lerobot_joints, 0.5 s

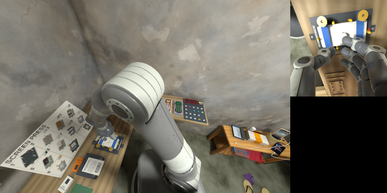R joints -59 24 1 121 -10 38 -14, 294 402 109, 2 4 -100, 44 90 4, 12, tips 0 -19 176, 30 16 178, 0 17 178, -30 16 178. Torso joints 763. Base. Camera 19 153 831, 67 -3 -74, -5 -100 0
{"j1.pos": -59.0, "j2.pos": 24.3, "j3.pos": 0.8, "j4.pos": 120.8, "j5.pos": -9.8, "j6.pos": 37.6, "j7.pos": -13.6, "grip.pos": 8, "thumb_x.pos": 0.0, "thumb_y.pos": -19.0, "thumb_z.pos": 176.1, "index_x.pos": 30.3, "index_y.pos": 16.1, "index_z.pos": 178.0, "middle_x.pos": 0.0, "middle_y.pos": 16.5, "middle_z.pos": 178.3, "ring_x.pos": -30.3, "ring_y.pos": 16.4, "ring_z.pos": 178.0, "t1.pos": 763.1, "forward.pos": 0.0, "left.pos": 0.0, "turn_left.pos": 0.0}

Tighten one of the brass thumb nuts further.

{"j1.pos": -42.7, "j2.pos": 26.1, "j3.pos": 13.5, "j4.pos": 123.2, "j5.pos": -17.5, "j6.pos": 35.3, "j7.pos": -59.2, "grip.pos": 8, "thumb_x.pos": 0.0, "thumb_y.pos": -18.9, "thumb_z.pos": 176.2, "index_x.pos": 30.3, "index_y.pos": 16.3, "index_z.pos": 178.0, "middle_x.pos": 0.0, "middle_y.pos": 17.1, "middle_z.pos": 178.1, "ring_x.pos": -30.3, "ring_y.pos": 16.2, "ring_z.pos": 177.7, "t1.pos": 763.1, "forward.pos": 0.0, "left.pos": 0.0, "turn_left.pos": 0.0}
